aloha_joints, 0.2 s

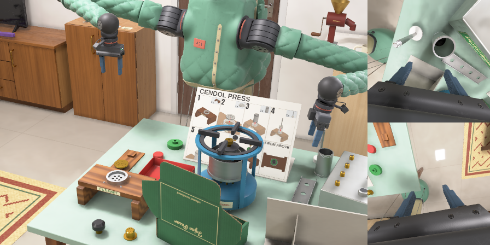R joints 126 65 -118 135 -76 83 -125, 530 -279 273, 0 0 -100, 20 -98 0, 69. L joints 126 111 -123 128 87 -92 -46, 448 600 143, 6 -14 -99, 91 41 0, 80. Torso joints 625. Base. Camera 2047 895 992, -78 -42 -45, -48 88 1
[2.207, 1.933, -2.146, 2.225, 1.525, -1.610, -0.798, 0.73, 2.191, 1.139, -2.052, 2.363, -1.333, 1.456, -2.190, 0.62, 0.625, 0.000, 0.000, 0.000]

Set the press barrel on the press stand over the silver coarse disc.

[2.190, 1.911, -2.139, 2.177, 1.516, -1.633, -1.023, 0.73, 2.190, 1.139, -2.052, 2.364, -1.334, 1.455, -2.190, 0.62, 0.625, 0.000, 0.000, 0.000]
